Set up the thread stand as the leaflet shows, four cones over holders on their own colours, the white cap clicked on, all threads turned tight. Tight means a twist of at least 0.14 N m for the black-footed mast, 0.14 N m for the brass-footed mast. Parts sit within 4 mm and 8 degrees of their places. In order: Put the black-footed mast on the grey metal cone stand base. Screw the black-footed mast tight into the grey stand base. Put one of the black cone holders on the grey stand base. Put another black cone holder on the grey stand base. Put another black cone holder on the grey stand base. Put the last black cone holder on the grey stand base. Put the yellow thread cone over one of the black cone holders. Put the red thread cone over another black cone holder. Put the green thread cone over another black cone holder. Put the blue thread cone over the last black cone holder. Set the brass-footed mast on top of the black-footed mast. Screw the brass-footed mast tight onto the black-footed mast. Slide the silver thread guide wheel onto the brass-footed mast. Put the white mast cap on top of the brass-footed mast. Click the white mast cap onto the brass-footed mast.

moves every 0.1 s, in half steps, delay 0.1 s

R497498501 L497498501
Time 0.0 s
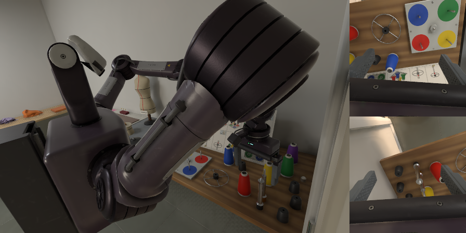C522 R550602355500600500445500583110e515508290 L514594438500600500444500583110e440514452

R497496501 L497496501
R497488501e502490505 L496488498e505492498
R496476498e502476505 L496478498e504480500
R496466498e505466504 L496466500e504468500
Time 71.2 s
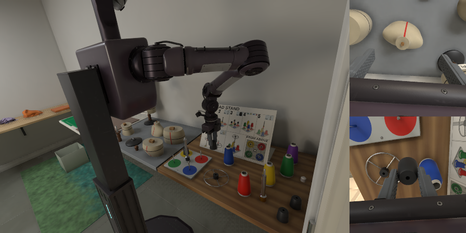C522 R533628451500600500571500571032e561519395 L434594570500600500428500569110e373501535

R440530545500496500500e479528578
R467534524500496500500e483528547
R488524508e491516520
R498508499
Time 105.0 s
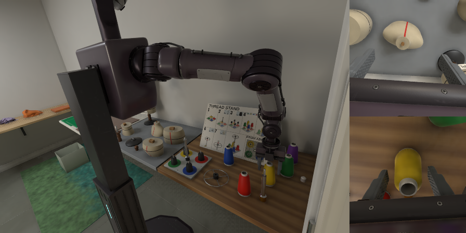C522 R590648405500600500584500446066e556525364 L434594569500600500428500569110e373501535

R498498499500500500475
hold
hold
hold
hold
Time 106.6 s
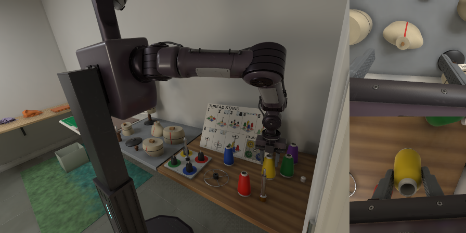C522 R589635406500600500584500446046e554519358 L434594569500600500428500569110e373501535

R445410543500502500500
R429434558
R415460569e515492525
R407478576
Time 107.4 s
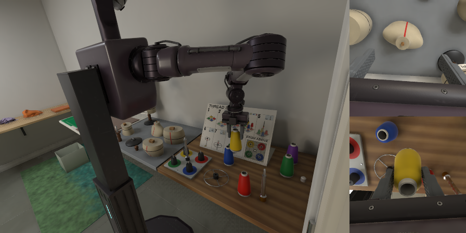C522 R558613432500600500583500445046e557516364 L434594569500600500428500569110e374501535

R405490577e522508596
R405490577e515508606
R403492576e507494618
R403492576502502501500e495480630
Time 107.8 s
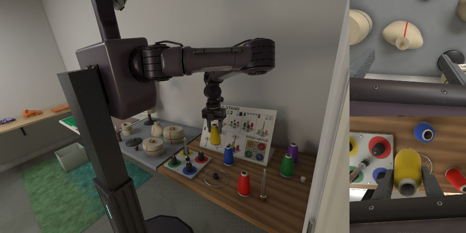C522 R537611449500600500583500444046e561518385 L434594569500600500428500569110e373500535

R405494577e483480631
R406496575e472488626
R406504573e457492626
R410518571e449504615
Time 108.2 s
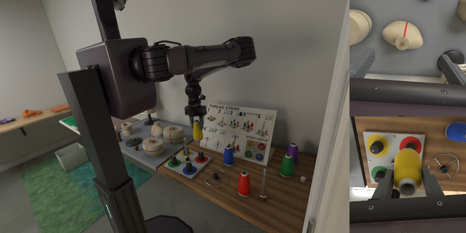C522 R516610466500600500582500443046e558514413 L434594570500600500428500569110e373501535

R427542558500502500500e448530593
R446562541e454546567
R470564521e470542537
R489556506e480534519
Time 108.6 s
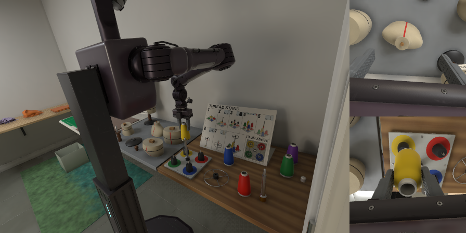C522 R499619480500600499582499442046e547519433 L434594570500600500428500569110e373501535

R498532499
R501508498
hold
hold
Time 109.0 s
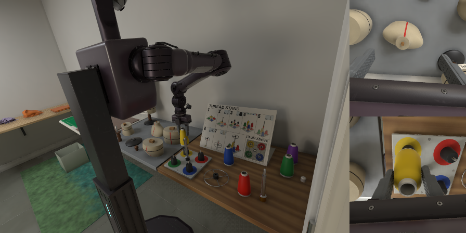C522 R498627481500600500582500442046e545523436 L434594569500600500428500569110e373501535

hold
hold
R503498495
hold
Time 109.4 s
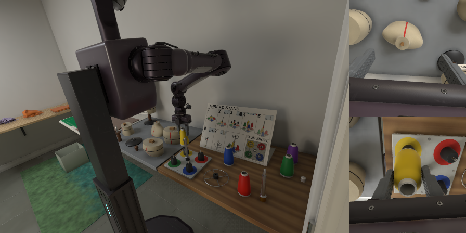C522 R498627481500600500582500442046e545523436 L434594570500600500428500569110e373501535

hold
hold
R499504497
R499512497
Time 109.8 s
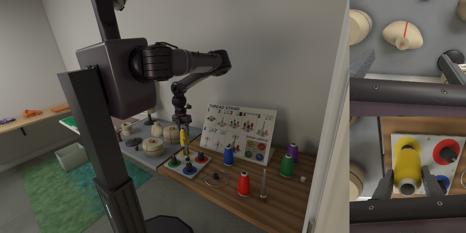C522 R498627481500600500582500442046e545523435 L434594570500600500428500569110e373501535

R499532497
R499550497
R500558496
R499556497
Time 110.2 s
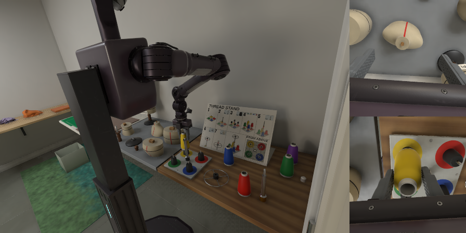C522 R498636481500600499582500442046e543527436 L434594570500600500428500569110e373501535

R501544498
R502530496503500499514
R499514497
R499504497500500500500
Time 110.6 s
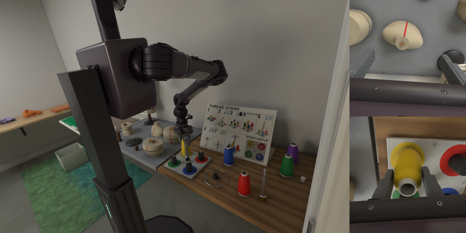C522 R498645481500600500582500442051e541534436 L434594570500600500428500569110e373501535

hold
hold
hold
R500480496
R500460496
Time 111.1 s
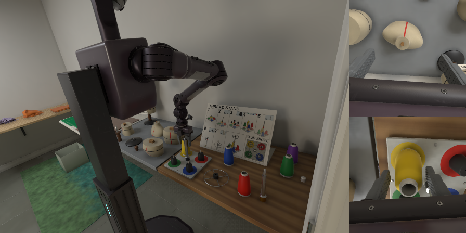C522 R498644481500600500582500442060e541533436 L434594570500600500428500569110e373501535

R501444498
R504436495500500500506
R519440487500496500500
R540452475500494500500e531458470
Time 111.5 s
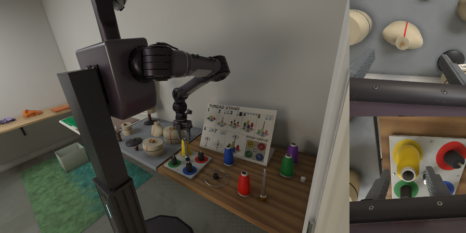C522 R498634481500600500582500442060e544528435 L434594570500600500428500569110e373501535

R571470456500490500500
R595484438500486500500
R601496426500482500500
R598502418500480500500
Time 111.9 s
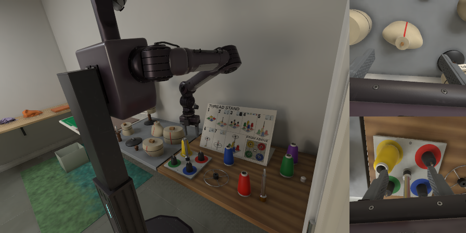C522 R515626470500600500587500450066e556518417 L434594570500600500428500569110e373501535

R592504411500480500500e531476400
R587506408500480500500e525484390
R579508400500478500500e514498379
R574510393500476500500e502512368
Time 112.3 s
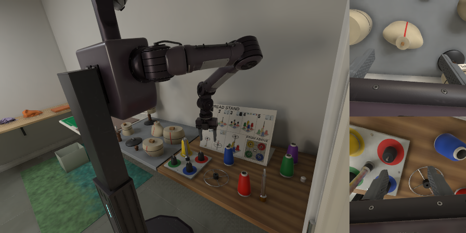C522 R533627454500600501593500462066e561515399 L434594570500600500428500569110e373501535

R567510390500478500500e490508374
R560508385498478499500e478508377
R552506383498478499500
R543506379500480500500
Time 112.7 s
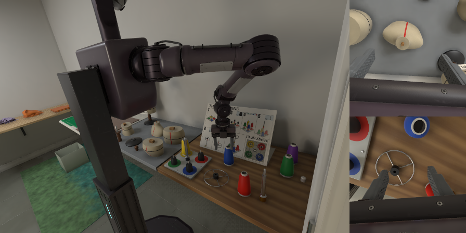C522 R548629430500600500598500479066e559516370 L434594569500600500428500569110e373501535

R534504379500482500500
R526502382500484500500
R519500403500488500500
R510500427500492500500
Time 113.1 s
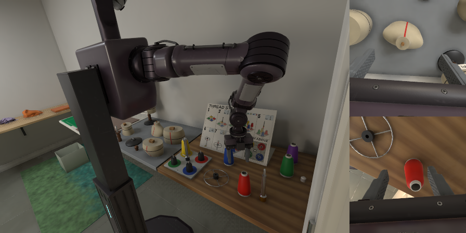C522 R556631404500600500600500492066e547515346 L434594569500600500428500569110e374501535

R503500464
R501500489
hold
hold
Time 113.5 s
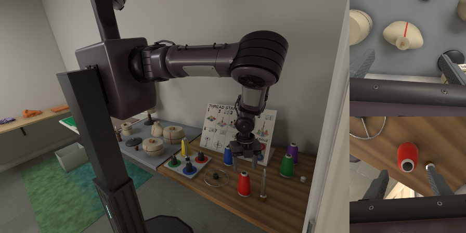C522 R558631395500600500600500496066e541514338 L434594569500600500428500569110e374500535

R498498499
hold
R496498498
R496498500
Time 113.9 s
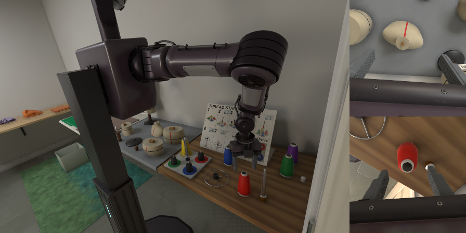C522 R558631395500600500600500496066e541514338 L434594569500600500428500569110e374500535

hold
hold
hold
R500518500
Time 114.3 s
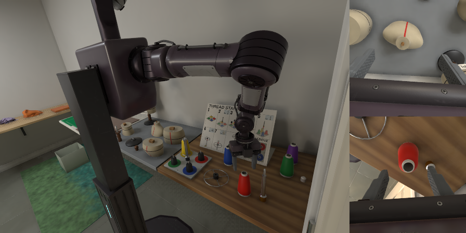C522 R557631395500600500600500496066e541514338 L434594569500600500428500569110e374500535

R500540500
R500554500
R500560500
R498554499e522520534
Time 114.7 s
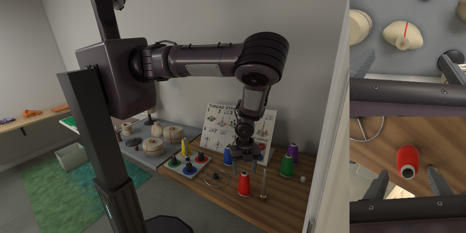C522 R558638395499600500600501496066e545516343 L434594569500600500428500569110e374500535

R496542498
R496522498
R500506500501500498500
hold
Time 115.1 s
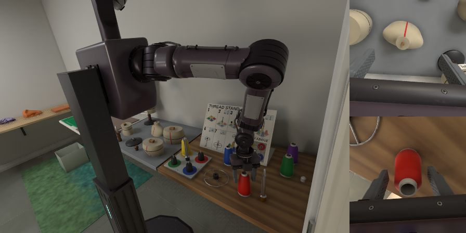C522 R557648395499600500600501496066e549519349 L434594569500600500428500569110e374500535

R499498497500500500475
hold
hold
hold
hold
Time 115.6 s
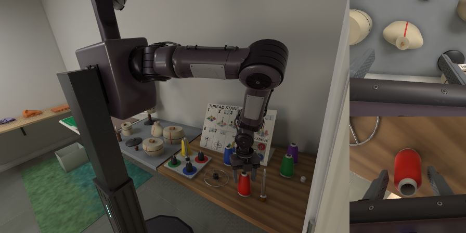C522 R558648395500600500600500496065e549519349 L434594569500600500428500569110e374500535

hold
hold
hold
R498500499500500500494
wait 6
R498486499
